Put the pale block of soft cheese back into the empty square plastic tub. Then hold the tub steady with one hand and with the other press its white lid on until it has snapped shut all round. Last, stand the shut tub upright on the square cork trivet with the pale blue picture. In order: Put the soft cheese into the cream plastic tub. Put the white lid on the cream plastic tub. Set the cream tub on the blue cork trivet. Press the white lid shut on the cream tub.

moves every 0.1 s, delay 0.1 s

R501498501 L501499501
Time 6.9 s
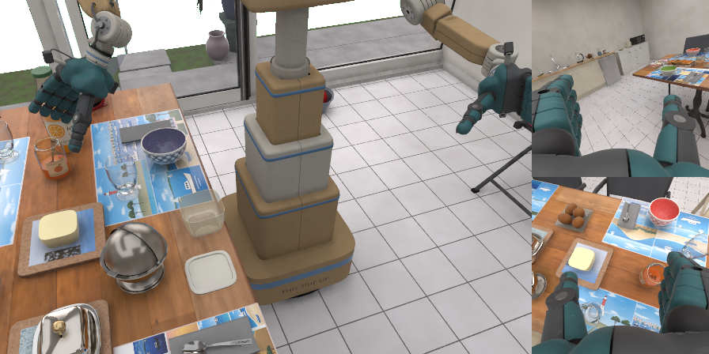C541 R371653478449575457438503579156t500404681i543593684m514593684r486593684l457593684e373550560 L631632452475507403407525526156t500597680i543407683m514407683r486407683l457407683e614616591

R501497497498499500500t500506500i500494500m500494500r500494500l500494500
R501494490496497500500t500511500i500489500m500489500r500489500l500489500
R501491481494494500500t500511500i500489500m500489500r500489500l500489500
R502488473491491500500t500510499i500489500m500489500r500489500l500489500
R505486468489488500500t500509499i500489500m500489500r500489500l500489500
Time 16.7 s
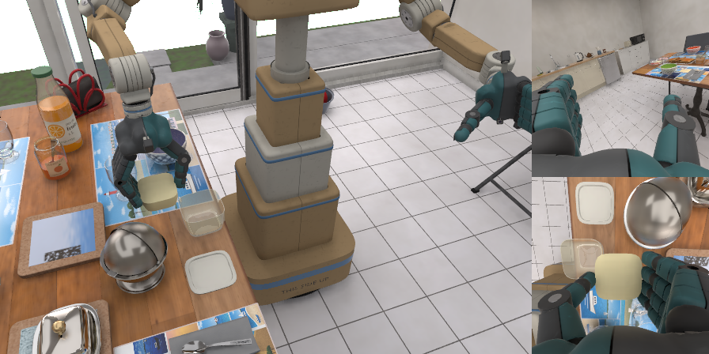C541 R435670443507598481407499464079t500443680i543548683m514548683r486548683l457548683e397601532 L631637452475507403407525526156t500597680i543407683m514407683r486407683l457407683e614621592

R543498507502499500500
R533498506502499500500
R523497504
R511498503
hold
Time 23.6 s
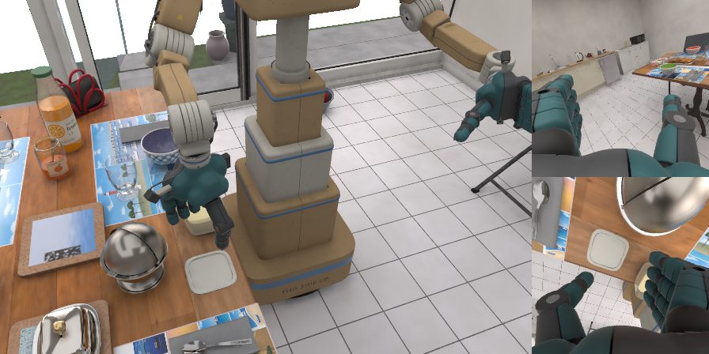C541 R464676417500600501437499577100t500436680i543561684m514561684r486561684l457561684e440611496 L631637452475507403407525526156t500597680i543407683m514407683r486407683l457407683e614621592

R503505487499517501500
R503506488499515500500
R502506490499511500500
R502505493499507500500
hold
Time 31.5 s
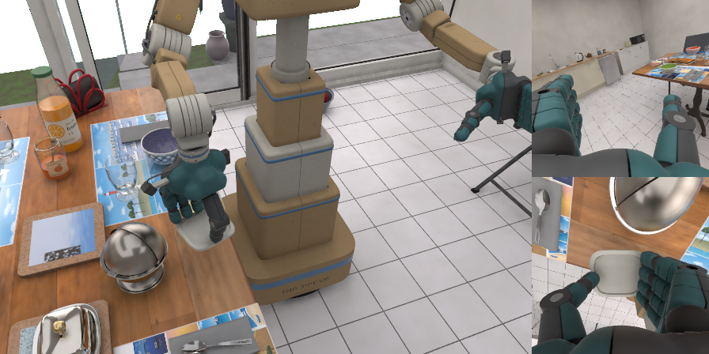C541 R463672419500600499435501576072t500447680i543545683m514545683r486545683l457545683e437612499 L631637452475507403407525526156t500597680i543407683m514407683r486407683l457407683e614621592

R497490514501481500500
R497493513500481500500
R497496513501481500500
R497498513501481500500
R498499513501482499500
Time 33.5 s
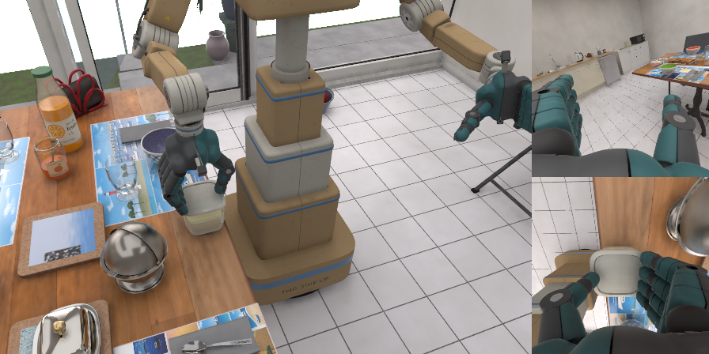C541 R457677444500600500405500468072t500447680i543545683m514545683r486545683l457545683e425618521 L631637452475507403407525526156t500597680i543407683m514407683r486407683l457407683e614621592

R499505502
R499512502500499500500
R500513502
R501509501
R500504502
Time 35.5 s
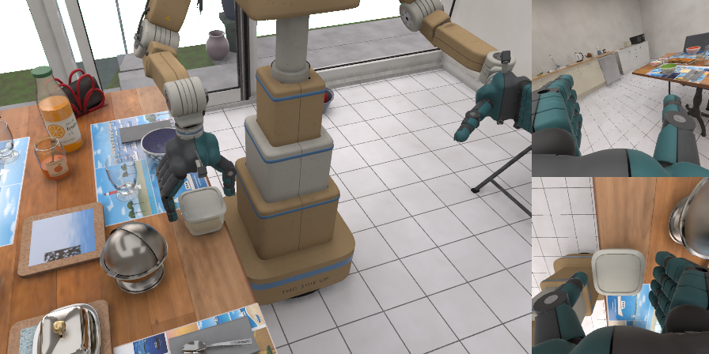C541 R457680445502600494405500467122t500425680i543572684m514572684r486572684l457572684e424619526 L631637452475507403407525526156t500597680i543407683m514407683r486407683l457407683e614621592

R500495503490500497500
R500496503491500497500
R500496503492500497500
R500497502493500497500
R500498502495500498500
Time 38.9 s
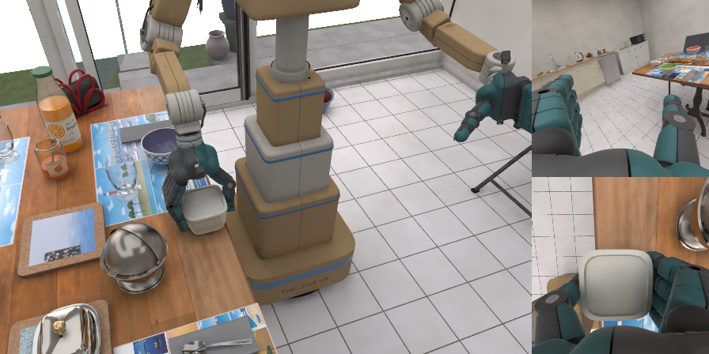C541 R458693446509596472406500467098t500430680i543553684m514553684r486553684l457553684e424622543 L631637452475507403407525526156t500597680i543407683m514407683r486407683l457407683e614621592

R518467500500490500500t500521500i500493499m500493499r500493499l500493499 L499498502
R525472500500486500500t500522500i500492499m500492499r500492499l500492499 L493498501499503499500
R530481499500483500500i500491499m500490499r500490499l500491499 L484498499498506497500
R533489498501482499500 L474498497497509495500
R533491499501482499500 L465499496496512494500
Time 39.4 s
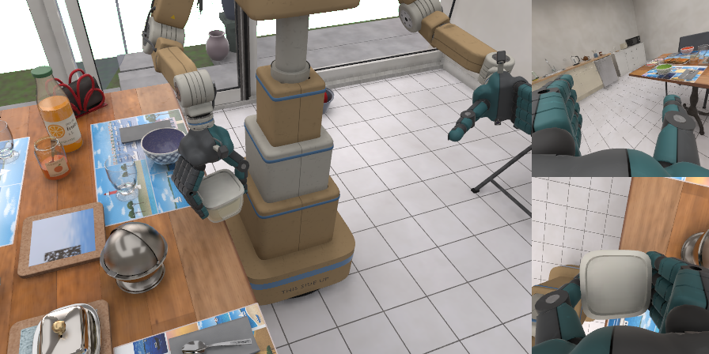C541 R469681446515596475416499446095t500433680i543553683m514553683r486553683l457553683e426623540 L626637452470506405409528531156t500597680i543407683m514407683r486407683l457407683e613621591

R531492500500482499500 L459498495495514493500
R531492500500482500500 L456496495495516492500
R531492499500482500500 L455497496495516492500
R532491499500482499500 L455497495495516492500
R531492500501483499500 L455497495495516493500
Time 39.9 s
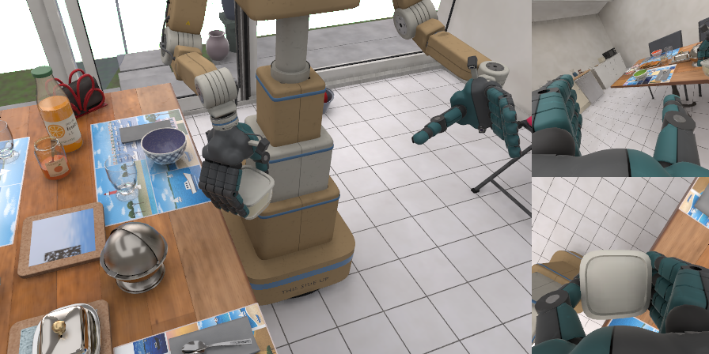C541 R487678445522596482439499421095t500433680i543553683m514553683r486553683l457553683e439626534 L603636449447504416425544549156t500597680i543407683m514407683r486407683l457407683e608623582

R531492500501483499500 L455496495495516492500
R532492499500483499500 L455497495496517492500
R531491499500483500500 L455497495496517492500
R531491500500482500500 L453497493495516492500
R532491500500482499500 L451498492495515492500
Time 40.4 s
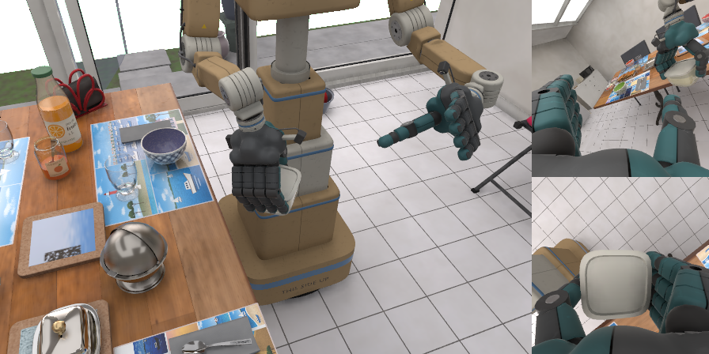C541 R504675445527596491468500405095t500433680i543553683m514553683r486553683l457553683e452627527 L579636445425506434449559563156t500597680i543407683m514407683r486407683l457407683e601623568

R531492500500483499500 L450498490496514493500
R531492499500483500500 L450499488497513493500
R530492499500484500500 L450500485497511494500
R526492500500486499500 L452501484498508496500
R519493501500489499500 L457501485498506497500
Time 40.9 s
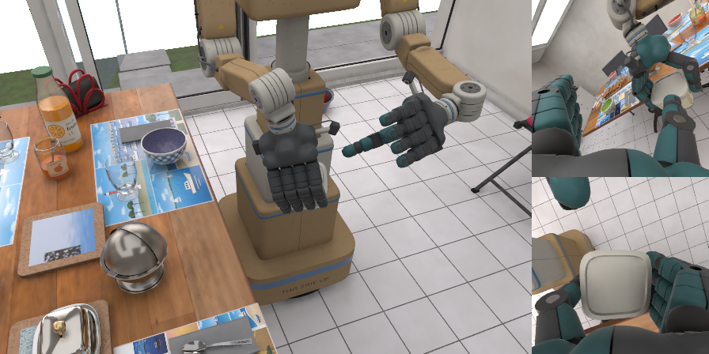C541 R521672444529596500500500400095t500433680i543553683m514553683r486553683l457553683e467626519 L552637437413511453472568568156t500597680i543407683m514407683r486407683l457407683e591620551

R513495501500493500500 L463501487499504497500
R507496501500497500500 L473501489499502498500
L481501493500501499500
L491499498
L498498500500500499500
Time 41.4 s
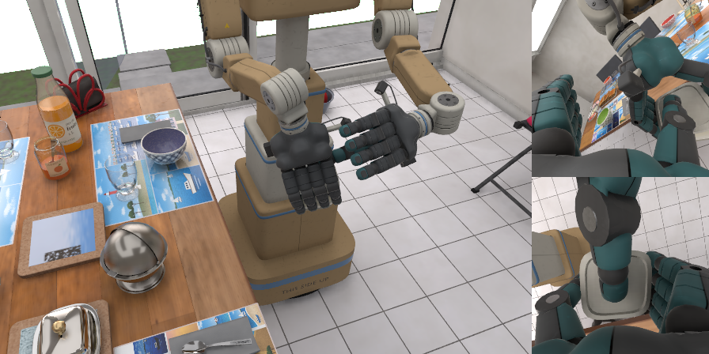C541 R526671444529596503509501400095t500433680i543553683m514553683r486553683l457553683e472624517 L536638430410513458478570568156t500597680i543407683m514407683r486407683l457407683e582615540

hold
hold
hold
hold
R500498501500499500500 L500497503
L500496504
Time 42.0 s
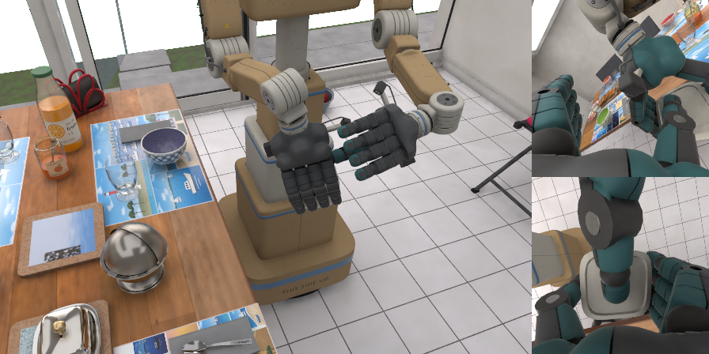C541 R526671444529596503509501400095t500433680i543553683m514553683r486553683l457553683e472624517 L536638430410514458479570568156t500597680i543407683m514407683r486407683l457407683e582615540

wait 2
R500497502 L501497502
L501499502
L500501501
L500502501
L500502501
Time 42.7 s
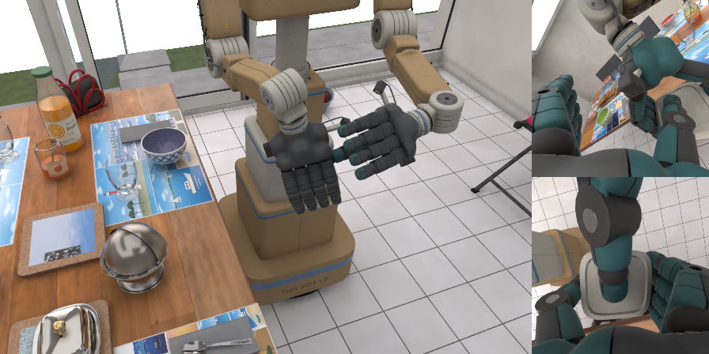C541 R526671444529596503509501400095t500433680i543553683m514553683r486553683l457553683e471624517 L536638431411514458479570568156t500597680i543407683m514407683r486407683l457407683e582615540

L500503501
L500503501
L500503501
L500503502
L500503502
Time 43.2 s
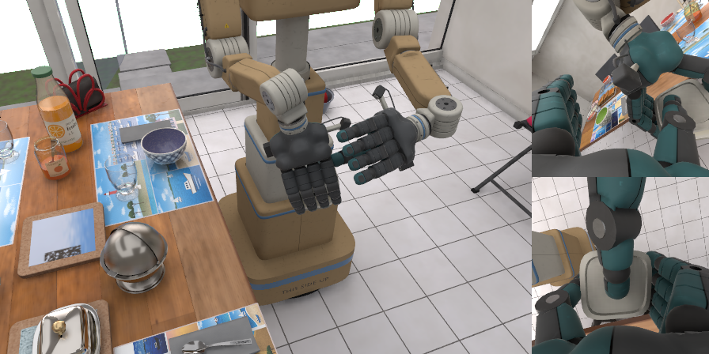C541 R526671444529596503509501400095t500433680i543553683m514553683r486553683l457553683e471624517 L536641430410514458479570568156t500597680i543407683m514407683r486407683l457407683e582614539

L501503502
L501503503
L500503503
L500503503
L500504503
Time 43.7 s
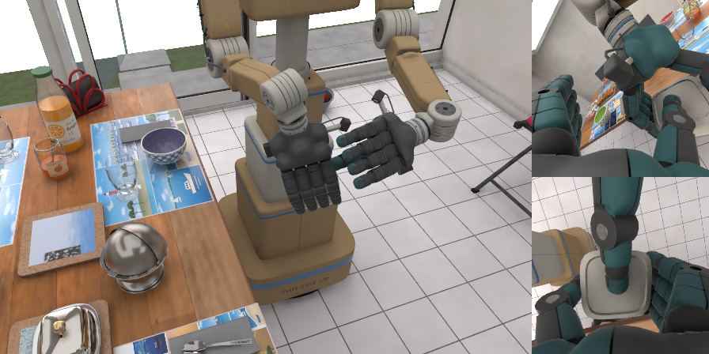C541 R526671444529596503509501400095t500433680i543553683m514553683r486553683l457553683e471624517 L536644430410514458479570568156t500596680i543407683m514407683r486407683l457407683e582614538

L500504503
R501496501 L501505503
L501504503t500502499
hold
Lt500504498
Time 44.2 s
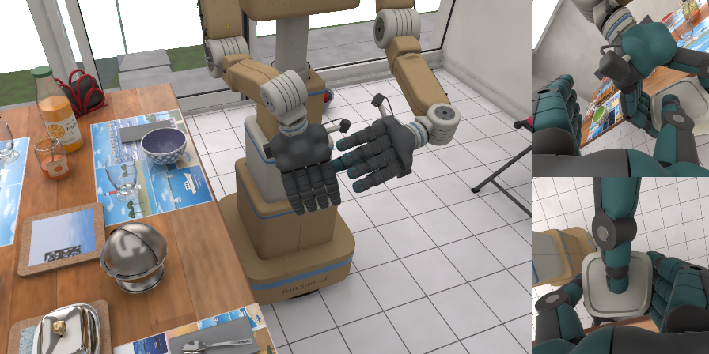C541 R526672444529596504509501400095t500433680i543553683m514553683r486553683l457553683e471624517 L536646430410514458478569569156t500594682i543407683m514407683r486407683l457407683e583613538

Lt500505498
hold
L500503503t500506497
L500505504t500507496
L501507504
L501508505t500508496
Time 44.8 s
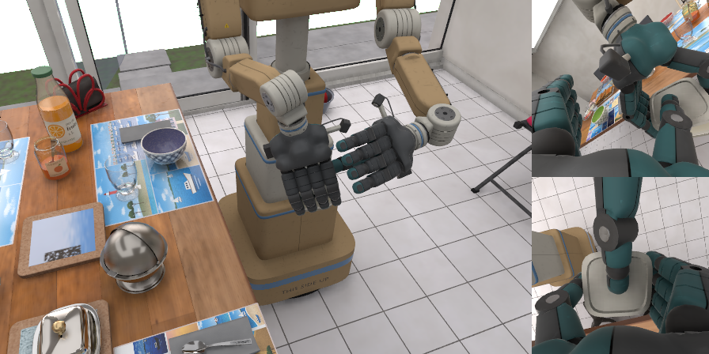C541 R526672444529596503509501400095t500433680i543553683m514553683r486553683l457553683e471624517 L536646430410514458478569569156t500593682i543407683m514407683r486407683l457407683e583613537

L501509505t500510495
L501510505
L501511505t500512494
L501512505
R500497501 L500497502500500500500t500514493
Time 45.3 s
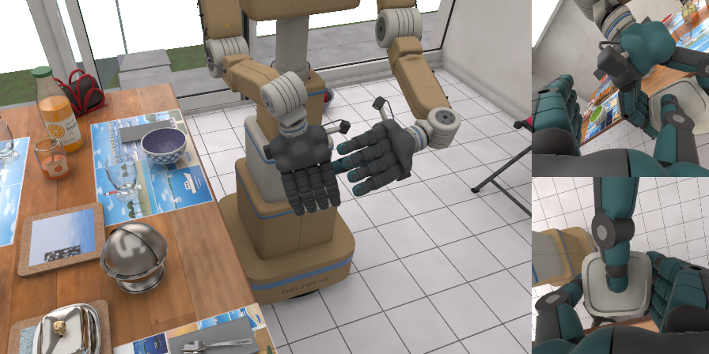C541 R526673445529596504509501400095t500433680i543553683m514553683r486553683l457553683e471624517 L536648431410513459478567570156t500592682i543407683m514407683r486407683l457407683e583612537

hold
Lt500513493
hold
L501500504
Lt500507496
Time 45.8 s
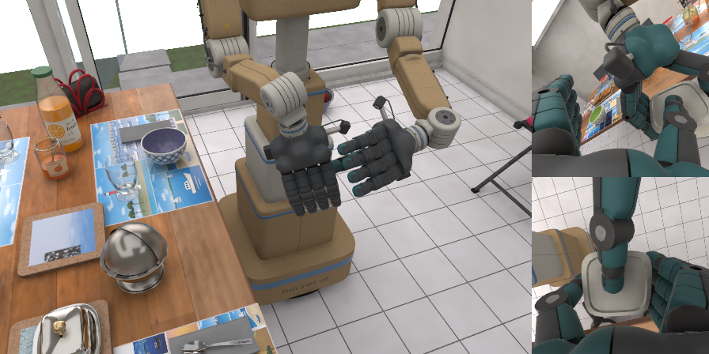C541 R526673445529596503510500400095t500432680i543553683m514553683r486553683l457553683e471624517 L536647430410513459477566571156t500599679i543407683m514407683r486407683l457407683e583612536

L502499504t500506497
L502492504t500505497
L506484506t500504498
L516479510t500501499
R498497503 L527480515t500495503
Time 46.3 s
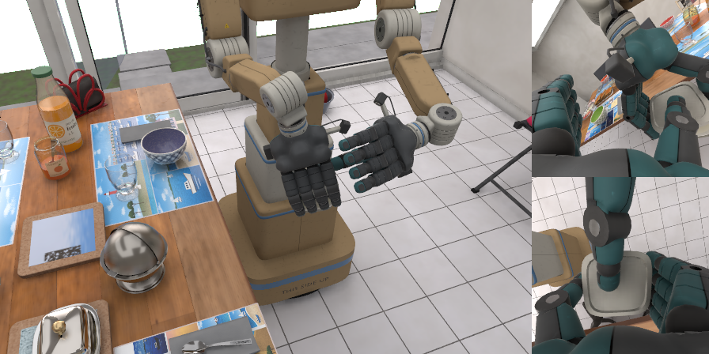C541 R526673444529596503509500400095t500433680i543553683m514553683r486553683l457553683e471624517 L537644431410513458477567571156t500603677i543407683m514407683r486407683l457407683e583614539

R494490502500501501500 L538487520t500493503
R487483501500503501500 L544492522t500494503
R476475499500505500500 L547493522
R466471499501506500500 L546493522
R458472498501508501500 L541492520
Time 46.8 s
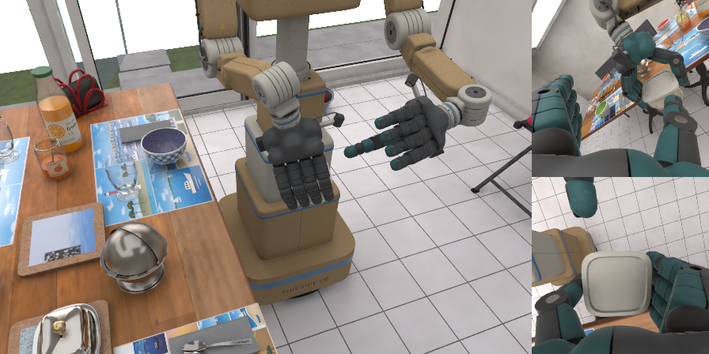C541 R520667444529596502505500400095t500433680i543553683m514553683r486553683l457553683e466624516 L557639441410514458478567570156t500598680i543407683m514407683r486407683l457407683e594618548

R453475498500510501500 L536493518
R449480498500511501500 L527493514
R447486497500513501500 L518495510
R446492497500514501500 L508497505
R446495497500514501500 L502498502
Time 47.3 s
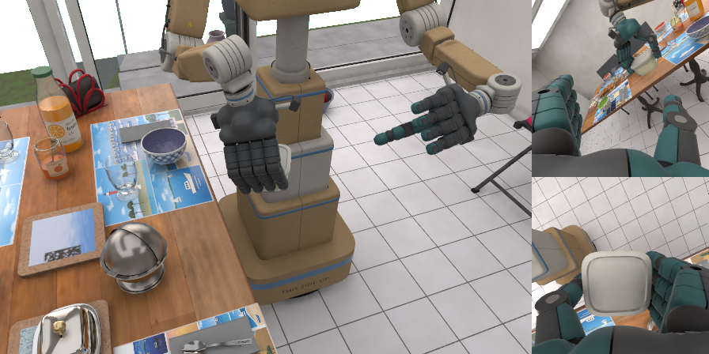C541 R495655442527596496486500401095t500433680i543553683m514553683r486553683l457553683e440621514 L574636449410513459478567570156t500597680i543407683m514407683r486407683l457407683e605617555

R447497497500514501500
R447497497500514501500
R447497498500514501500
R447497498500515501500
R447498498500515502500
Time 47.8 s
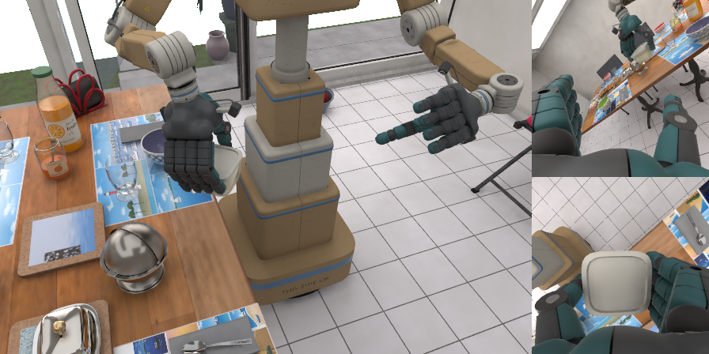C541 R466655439524596489460500408095t500433680i543553683m514553683r486553683l457553683e409607518 L574636449410513459478567571156t500597680i543407683m514407683r486407683l457407683e606617554

R447497498499514502500
R447497498499514502500
R447497498499515501500
R448497498500515501500
R448497498500514502500
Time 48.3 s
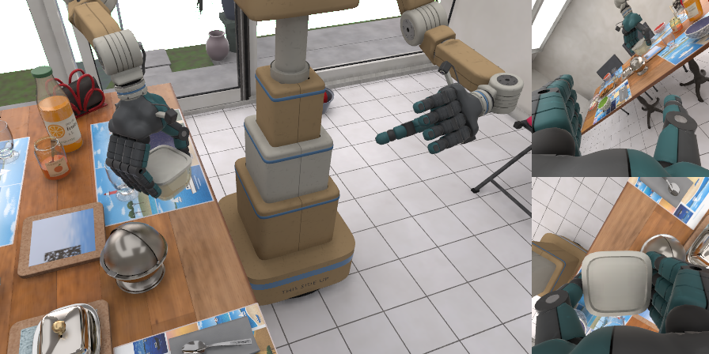C541 R437655437518597483436498423095t500433680i543553683m514553683r486553683l457553683e389587523 L574636449410513459478567571156t500597680i543407683m514407683r486407683l457407683e606617554

R447497498499514502500
R447498498499514502500
R447500498499514502500
R448504498499514502500
R450510499499513501500
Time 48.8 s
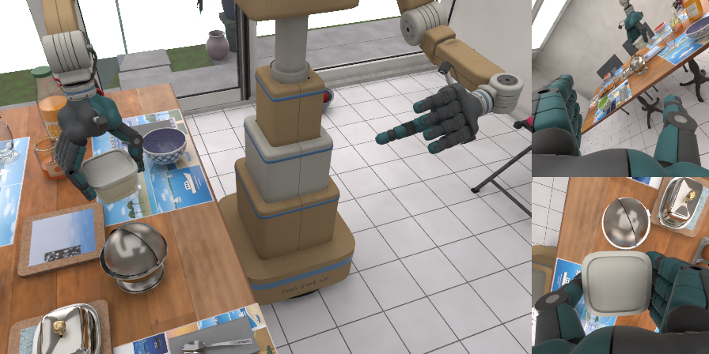C541 R408655434511597479418496443095t500433680i543553683m514553683r486553683l457553683e380570526 L574636449410513459478567570156t500597680i543407683m514407683r486407683l457407683e606617554

R452516499500512501500
R454522499500510502500
R458526499499509502500
R465529500499507502500
R472528500499505502500
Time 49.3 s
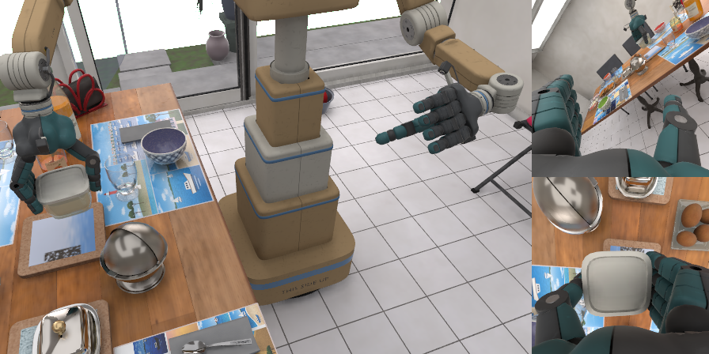C541 R381666432505597477408496461095t500433680i543553683m514553683r486553683l457553683e381575526 L574636449410513459478567571156t500597680i543407683m514407683r486407683l457407683e606617554

R480522500500503501500
R488514501500502501500
R496506501
hold
hold
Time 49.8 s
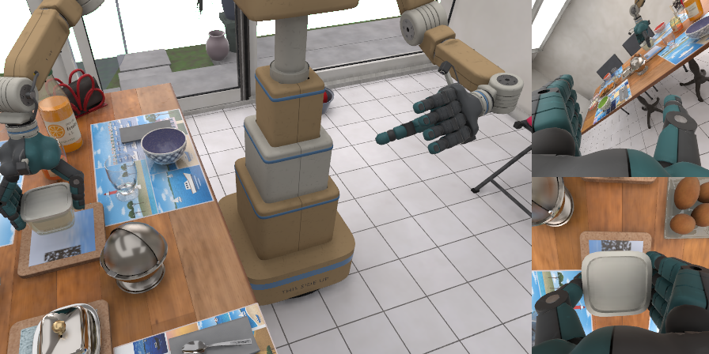C541 R371678431503597477406495467095t500433680i543553683m514553683r486553683l457553683e387583523 L574636449410513459478567571156t500597680i543407683m514407683r486407683l457407683e606617554

hold
hold
hold
hold
R502496502
hold
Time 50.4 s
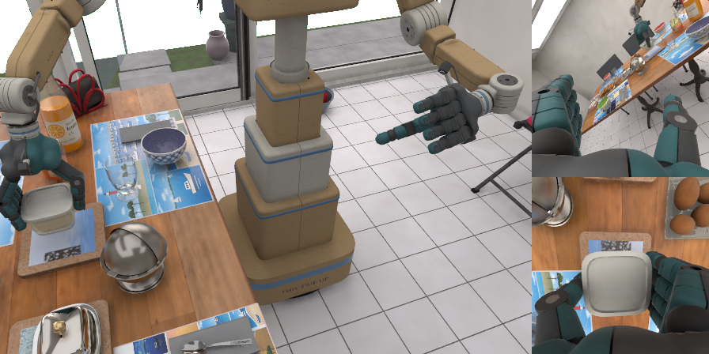C541 R371678431503597476406494467095t500433680i543553683m514553683r486553683l457553683e387583523 L574636449410513459478567571156t500597680i543407683m514407683r486407683l457407683e606617554

hold
hold
R500503501
R501511500499500500500
R501516501
R501516501
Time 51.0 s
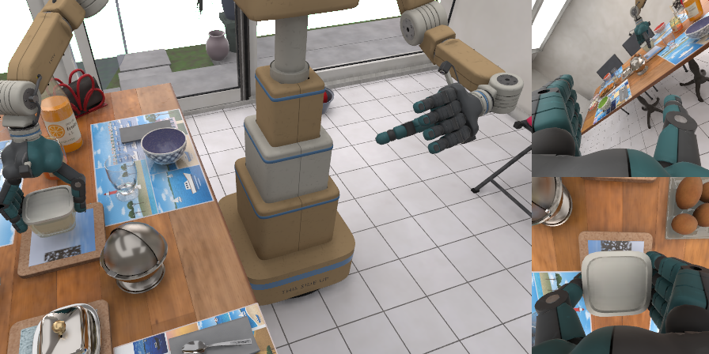C541 R371681431503597476406494467095t500433680i543553683m514553683r486553683l457553683e388585522 L574636449410513459478567570156t500597680i543407683m514407683r486407683l457407683e606617554

R500514501
R501512501
R501508501
R501505502
hold
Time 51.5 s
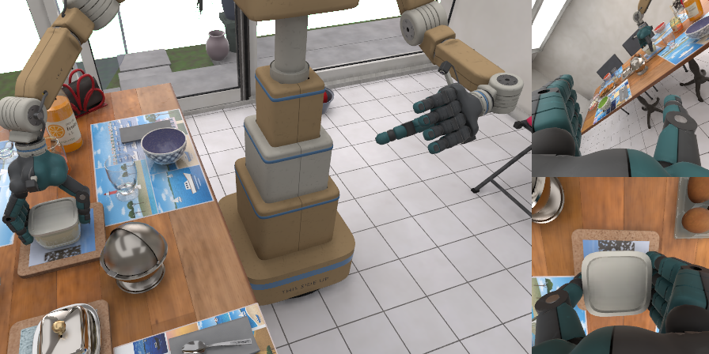C541 R371690430503597476406495467095t500433680i543553683m514553683r486553683l457553683e393591519 L574636449410513459478567570156t500597680i543407683m514407683r486407683l457407683e606617554

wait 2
Rt500516501i500493500m500493500r500493500l500493500
Rt500505501i500498500m500498500r500498500l500498500
Rt500499500i500501500m500501500r500501500l500501500
Rt500499500i500501500m500501500r500501500l500501500
Rt500498500i500502500m500502500r500502500l500502500
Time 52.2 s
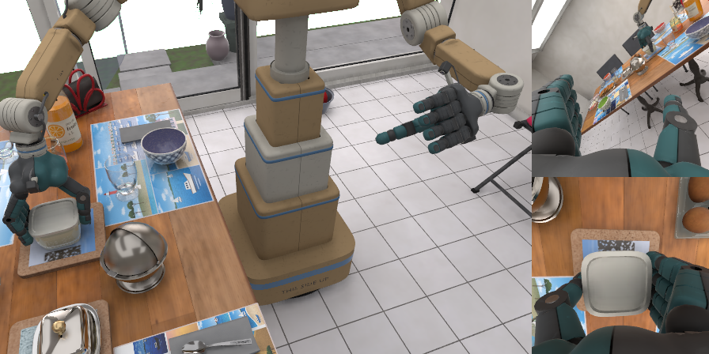C541 R371690430503597476406494466098t500431680i543554684m514554684r486554684l457554684e394591519 L574636449410513459478567571156t500597680i543407683m514407683r486407683l457407683e606617554

R501498502t500498500i500502500m500503500r500503500l500502500
Rt500495500i500507500m500508500r500508500l500507500
R501496502t500489500i500516500m500516500r500516500l500516500
R501489503t500486500i500517500m500517500r500517500l500517500
R500481504t500490500i500514500m500514500r500514500l500514500
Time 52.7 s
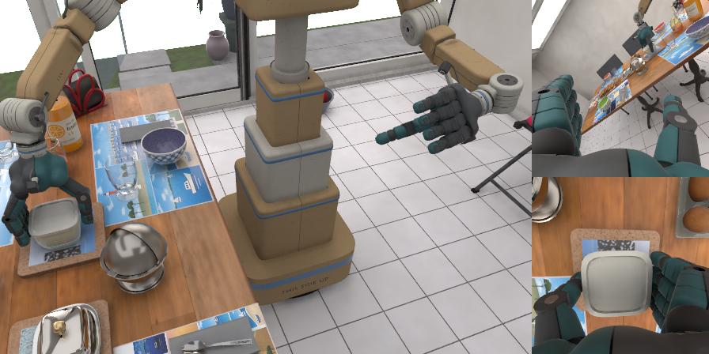C541 R371690430503597476406494467116t500424680i543566684m514566684r486566684l457566684e393591519 L574636449410513459478567571156t500597680i543407683m514407683r486407683l457407683e606617554

R499471505t500496500
R500465508t500501500
R499459511t500503500
R498456516
R498457523499500499500
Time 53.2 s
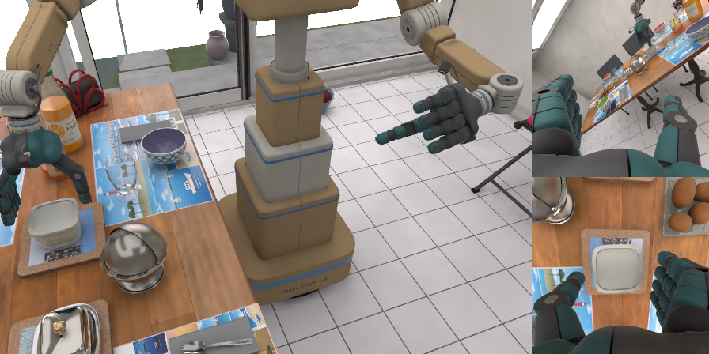C541 R371673434502597475406493467131t500419680i543576684m514576684r486576684l457576684e384580526 L574636449410513459478567571156t500597680i543407683m514407683r486407683l457407683e606617554

R498461529
R497466530
R497470527
R498477521501500499500
R499483515
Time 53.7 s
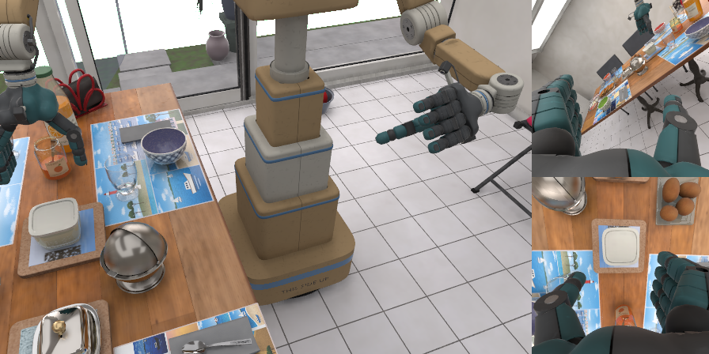C541 R369656448502597475406493467130t500420680i543576684m514576684r486576684l457576684e373548534 L574636449410513459478567570156t500597680i543407683m514407683r486407683l457407683e606617554

R500490508
R500495504
hold
hold
hold
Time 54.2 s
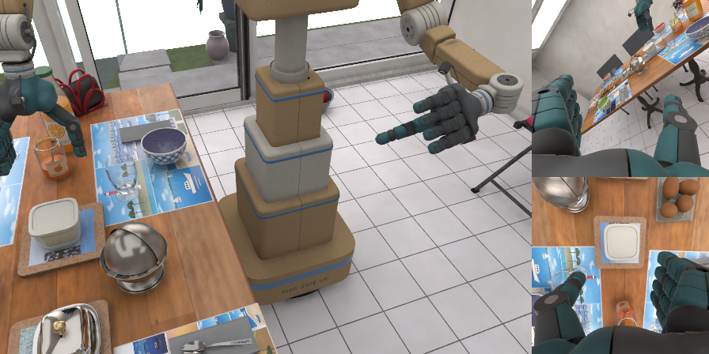C541 R369653450503597475406494467130t500420680i543576684m514576684r486576684l457576684e374537532 L574636449410513459478567571156t500597680i543407683m514407683r486407683l457407683e606617554

hold
R501496503
R501496504
hold
hold
hold
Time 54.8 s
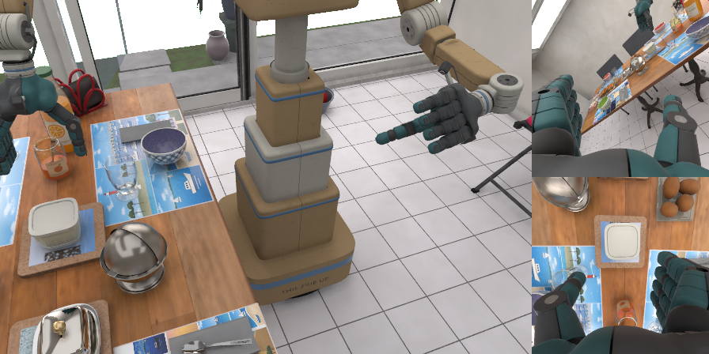C541 R369653451503597476406494467130t500420680i543576684m514576684r486576684l457576684e374536531 L574636449410513459478567571156t500597680i543407683m514407683r486407683l457407683e606617554

hold
hold
hold
hold
hold
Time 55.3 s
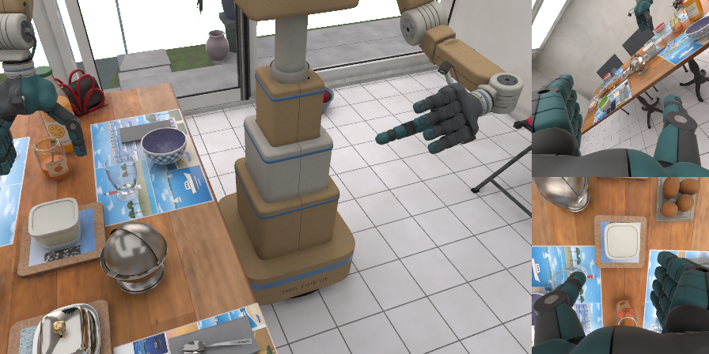C541 R369653450503597475406494467130t500420680i543576684m514576684r486576684l457576684e374536531 L574636449410513459478567571156t500597680i543407683m514407683r486407683l457407683e606617554

hold
hold
hold
hold
hold
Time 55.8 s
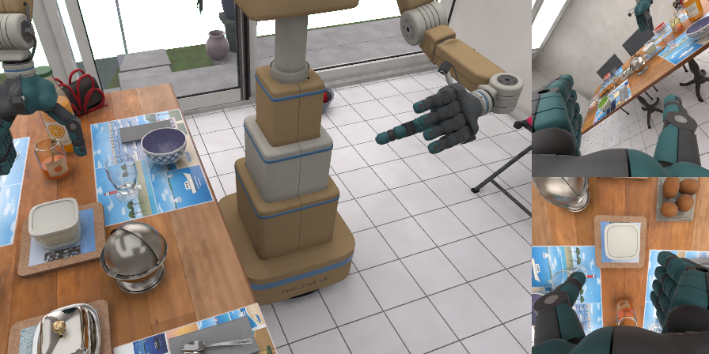C541 R369653450503597475406494467130t500420680i543576684m514576684r486576684l457576684e374536531 L574636449410513459478567571156t500597680i543407683m514407683r486407683l457407683e606617554

done
